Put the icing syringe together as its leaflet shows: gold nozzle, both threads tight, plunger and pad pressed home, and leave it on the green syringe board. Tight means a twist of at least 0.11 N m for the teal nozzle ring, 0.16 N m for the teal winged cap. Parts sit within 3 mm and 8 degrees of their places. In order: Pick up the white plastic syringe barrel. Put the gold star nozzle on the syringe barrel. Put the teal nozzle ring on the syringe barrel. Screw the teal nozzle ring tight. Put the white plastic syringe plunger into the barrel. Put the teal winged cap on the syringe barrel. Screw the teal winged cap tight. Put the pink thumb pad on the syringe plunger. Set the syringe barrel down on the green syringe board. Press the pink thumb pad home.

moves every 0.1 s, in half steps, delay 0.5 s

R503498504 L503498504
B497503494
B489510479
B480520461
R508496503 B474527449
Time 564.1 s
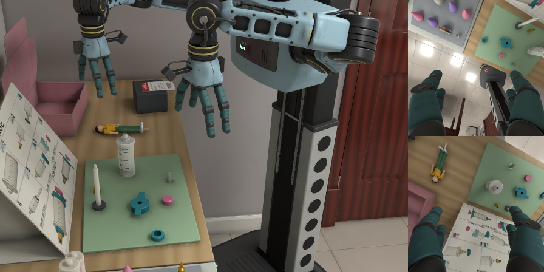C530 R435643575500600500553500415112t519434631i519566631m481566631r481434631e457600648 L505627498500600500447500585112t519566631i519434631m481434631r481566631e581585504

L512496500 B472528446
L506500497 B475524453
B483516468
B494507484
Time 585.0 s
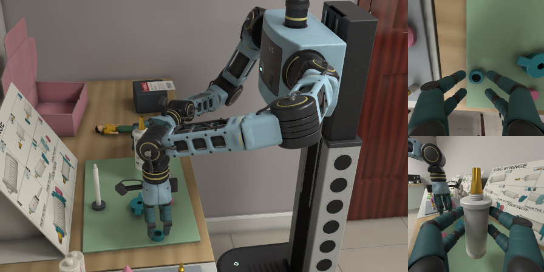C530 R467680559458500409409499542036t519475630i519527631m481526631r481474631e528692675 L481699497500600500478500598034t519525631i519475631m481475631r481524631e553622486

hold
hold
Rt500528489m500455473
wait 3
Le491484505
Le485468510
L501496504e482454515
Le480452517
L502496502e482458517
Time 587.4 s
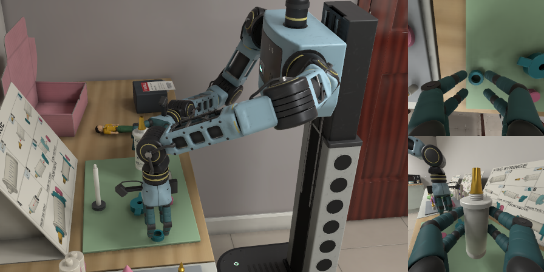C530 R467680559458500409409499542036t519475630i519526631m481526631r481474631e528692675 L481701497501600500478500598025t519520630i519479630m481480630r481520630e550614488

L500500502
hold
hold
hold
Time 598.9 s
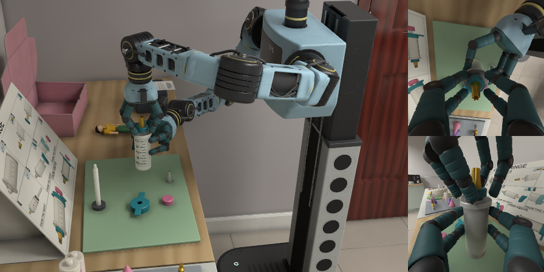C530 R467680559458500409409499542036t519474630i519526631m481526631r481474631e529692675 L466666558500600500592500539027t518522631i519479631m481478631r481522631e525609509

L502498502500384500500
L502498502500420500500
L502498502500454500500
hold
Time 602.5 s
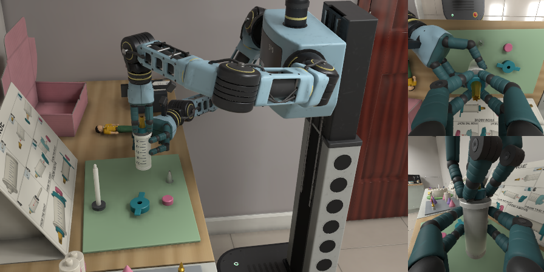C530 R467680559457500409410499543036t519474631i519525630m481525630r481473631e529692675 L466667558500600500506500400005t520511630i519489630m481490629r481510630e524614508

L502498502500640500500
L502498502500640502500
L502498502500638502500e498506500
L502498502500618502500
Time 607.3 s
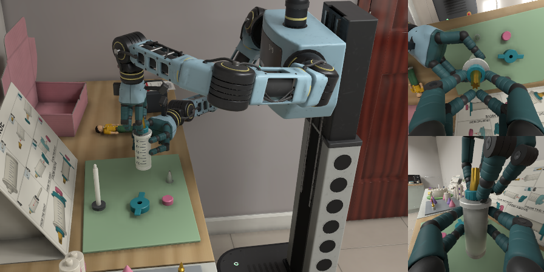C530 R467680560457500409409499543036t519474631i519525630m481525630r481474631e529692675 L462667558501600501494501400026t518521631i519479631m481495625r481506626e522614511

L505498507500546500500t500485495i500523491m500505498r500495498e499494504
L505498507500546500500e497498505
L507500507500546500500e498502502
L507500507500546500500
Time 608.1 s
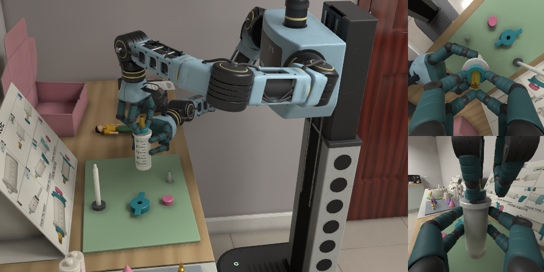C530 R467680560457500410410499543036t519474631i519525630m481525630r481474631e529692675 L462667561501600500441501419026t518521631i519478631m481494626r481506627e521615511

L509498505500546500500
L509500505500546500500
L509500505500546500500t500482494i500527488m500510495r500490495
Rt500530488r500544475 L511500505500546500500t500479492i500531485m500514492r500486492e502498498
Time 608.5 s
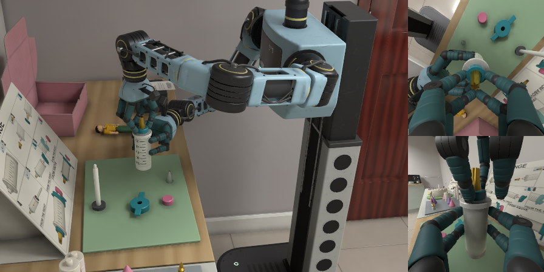C530 R467680560457500410410499543036t519474631i519525630m481525630r481474631e529692675 L463667562501600500424501435026t518521631i519478631m481494626r481506627e521616511

L508498503500538500500t500476491i500535482m500517490r500483490
L507498503500528500500t499474489i500538479m500520487r500479487
R502498502500498498500 L506498501500520500500t499471486i500541475m500523484r500476484
L506500501500516502500t499470485i500543473m500524482r500475482
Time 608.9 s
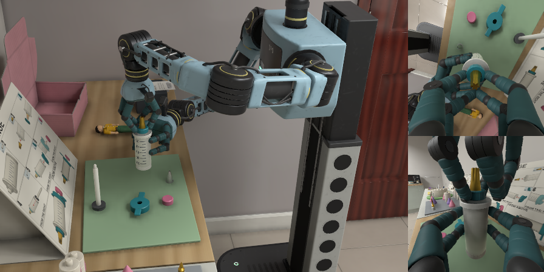C530 R467680559457500410410499543036t518474631i519525630m481525630r481474631e529692675 L464667562500600500410501457026t519521631i519478631m481494626r481506627e521617511

L506498501500516502500
L504498501500516500500
R502498500 L504498501500516500500
L504500501500516500500
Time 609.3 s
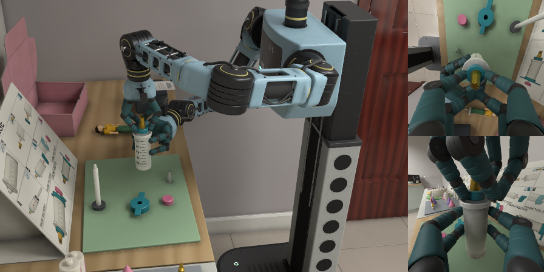C530 R467680560457500410410499543036t518474631i519525630m481525630r481473631e529692675 L465667563500600500402501480025t519520631i519479631m481495626r481505626e521616511

R502498502 L502498502500498500500
hold
hold
hold
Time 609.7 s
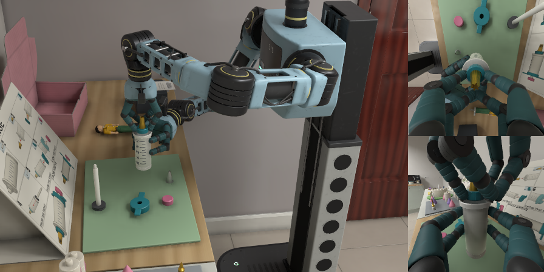C530 R467680560457500410410500543036t518473631i519525630m481525630r481473631e529692675 L466667563500600501401500487025t519520631i519479631m481495626r481505626e521617510

Ri500458475m500457475
Lt500479491i501533484m500518489r500482489
Lt500494498i500510497m500505497r500494497
L502494500t500501500i500499500m500499500r500501500
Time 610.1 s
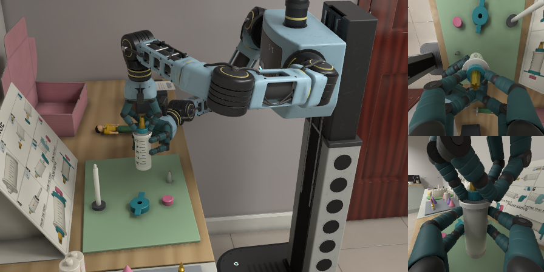C530 R467680560457500410410500543035t518473631i519525630m481525630r481473631e529692675 L466667563500600501401500489025t519520631i519479631m481495626r481505626e521617510

L502472500t500503500i500496500m500497500r500503500
L500446498t500505500i500495500m500494501r500507501
L495420495500498500500t499508500i500492500m500485503r500515503
L488416484500490500500t499505500i500496499m500483503r500516503
L468442460498464500500t499502500i500499500m500485503r500514503e500474512
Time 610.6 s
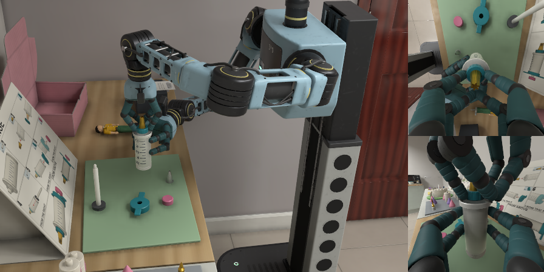C530 R467680560457500410410500543036t518473631i519525630m481525630r481473631e529692675 L466667563500600501401500488027t519521631i519478631m481494626r481506627e521617510

L449478437498436500500m500491502r500509502e497484510
L431512415498412500500t500499500m500495501
R502500500497502496500 L420532402498402500500m500497501r500503501
R502500502491502481500 L414542395498398500500
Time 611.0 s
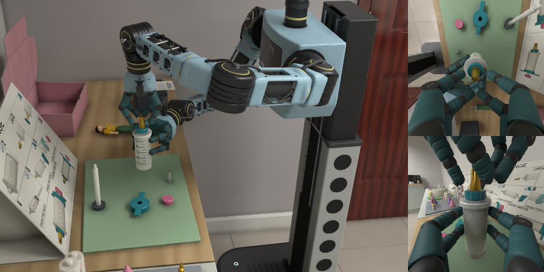C530 R467680560458500409409500542036t518473631i519525630m481525630r481473631e528692675 L465658562500600501401500487040t519528631i519472631m481485628r481516628e521613511

R505498503480500460500 L414546393498398502500
R505498507468500434500 L416546395496398503500r500501500
R507498509457500413500 L422548404496406503500
R510498511451500398500 L444552429496432503500
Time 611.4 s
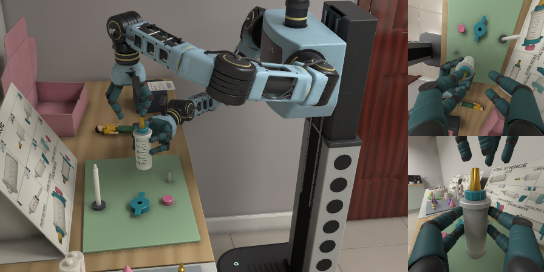C530 R467680560458500409409500542036t518473631i519525630m481525630r481473631e528692675 L458653554501600501408501460041t518529631i519472631m481474630r481526631e521611512

R510498513448502392500 L468554458496458503500
R510498511448502392500 L489540481
R510498511448502392500
R510500511448500392500i499457476r499545474
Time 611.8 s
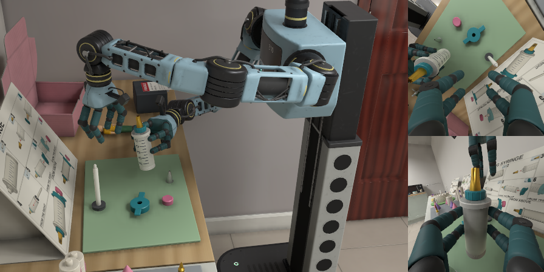C530 R467680560458500409411521542036t518473631i519525630m481525630r481473631e531693674 L443660536501600501446502416040t518528631i519472631m481472631r481528631e517616518

R508500511448500390500
R508500511448500390500
R508500511448502390500e555494444
R510500511448502390500e541494458
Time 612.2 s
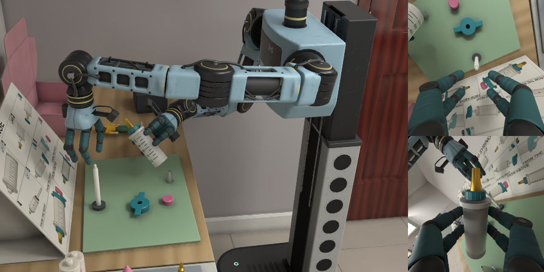C530 R468680562457500410442577527036t518473631i519525630m481525630r481473631e541696668 L436669527501600501474501403040t518528631i519472631m481472631r481528631e512620526

R508500511448500390500e525496478
R508498511448500392500e511500494
R508498511448500392500e508500501
R508498511450500392500e507500503
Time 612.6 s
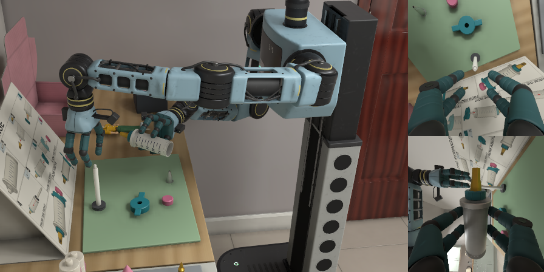C530 R469681563458500409501600500036t518474631i519525630m481525630r481473631e552697659 L435670526500600500475500403040t518528631i519472631m481472631r481528631e512621526

R508498511451500398500e506500501
R507500509459500413500e501500506
R507500507468500434500e503500504
R505498503480500460500e500500502
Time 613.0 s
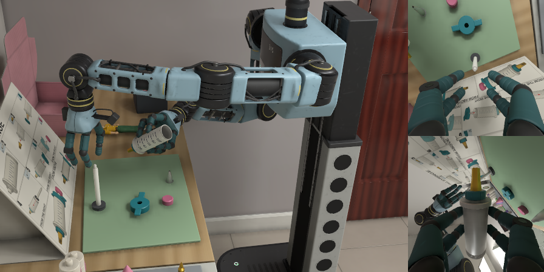C530 R471681565458500409560575472036t518474631i519525630m481525630r481473631e558697654 L436670526500600500475500403040t518528631i519472631m481472631r481528631e512621526

hold
hold
R502498502
hold
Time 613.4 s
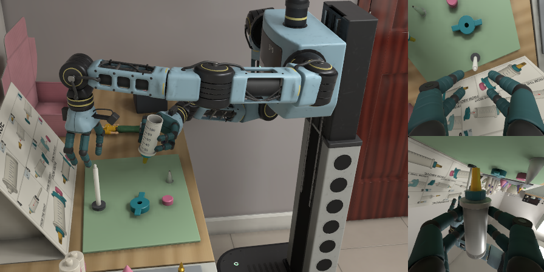C530 R472681566458500409589520458036t518474631i519525630m481525630r481473631e560697655 L435670526500600500475500403040t518528631i519472631m481472631r481528631e512621526

hold
hold
hold
L505498503
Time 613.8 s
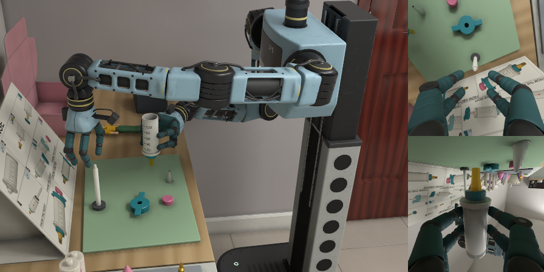C530 R472681567458500409591500458036t518474631i519525630m481525630r481473631e560697655 L435670526500600500475500403040t518528631i519472631m481472631r481528631e512621526

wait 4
Rt500530487m499458476
hold
hold
L503508504t500490500i500506500m500505500r500495500
L503520506
L503534506t500495500m500505500r500495500
L503540504t500497500i500506500m500505500r500495500
L502538502m500505500r500495500
L504530501i500503499m500503499r500497499
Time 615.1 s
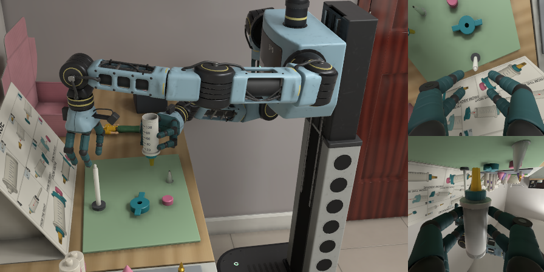C530 R472681567458500409591501458036t518474631i519525630m481525630r481474631e560697655 L436670526500600500475500403037t518526631i519473631m481473631r481527631e512621526

L504518501t500492497i500512496m500511496r500488496
Lt500498499i500504499m500503499r500496499
Lt500495498i500509497m500509497r500491497
Lt500504502i500495502m500497502r500504502
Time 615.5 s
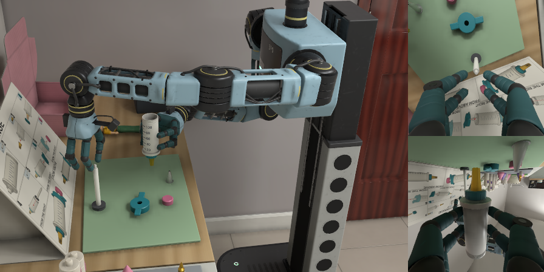C530 R472681567458500409591501458036t518474631i519525630m481525630r481474631e560697655 L435675527500600500475500403024t518519631i519479631m481478631r481522631e512623525

Lm500496502r500504502
Lt500504502i500494502
Lt500496500i500503501m500502501r500497501
L502498502500502500500t500495500
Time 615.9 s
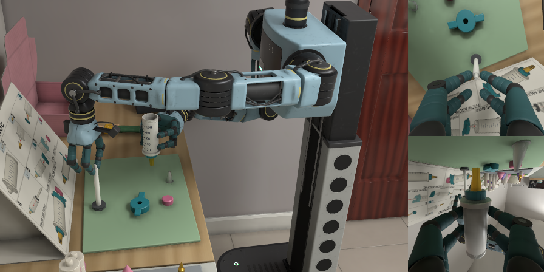C530 R472681567458500409591501458036t518474631i519525630m481525630r481474631e560697655 L435679527500600500475500403012t518514629i519487629m481485629r481514629e512625525

Lt500495500i500505500r500495500
Lt500495500i500506500m500504500r500495500
Lt500495500i500506500m500504500r500495500
L505498503500502500500t500500499i500501500m500504500r500495500
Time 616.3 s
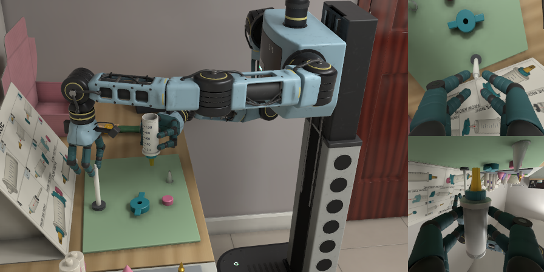C530 R472681567458500409591501458036t518474631i519525630m481525630r481474631e560697655 L435679527500600500475500403019t518518631i519483631m481483631r481517631e512625524

Lt500501499i500500499m500504500r500495500
Lm500504500r500495500
Lm500504500
Lm500505500
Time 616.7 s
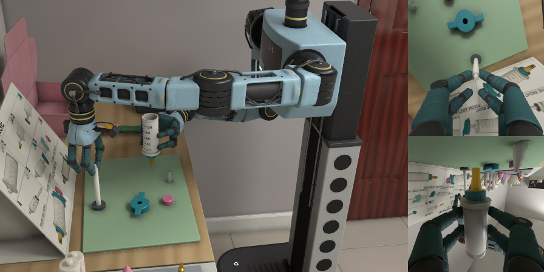C530 R472681567458500409591501458036t518474631i519525630m481525630r481474631e560697655 L435679527500600500474500403009t518512632i519487632m481487631r481511631e512625525

L504484501t500489495i500518492m500515492r500484491
L505458503500498500500t500479489i500533480m500530479r500469478e501476508
L514428514t500472482i500541468m500538466r500460465e507462495
L529402534t500473483i500540469m500537468e517444479
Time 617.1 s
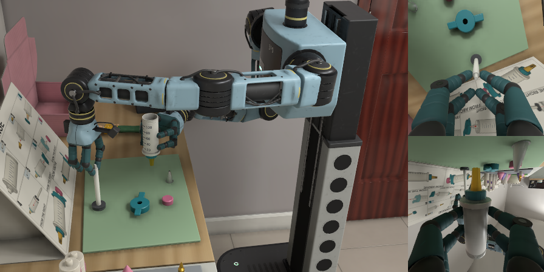C530 R472681567458500409591501458036t518474631i519525630m481525630r481474631e560697655 L435679527500600500473500404010t518513631i519487631m481492631r481506631e512625525

L544386554498498500500t500478488i500534477m500531476r500467474e524442470
L556376567t500480489i500533477m500530477r500467475e526440472
Ri499457476m499458476r499545473 L561374576t500477487i500537473m500534473r500464471e522442485
L566374580500500500500t500475485i500540469m500537469r500462466e521442493
L569382585e520448499
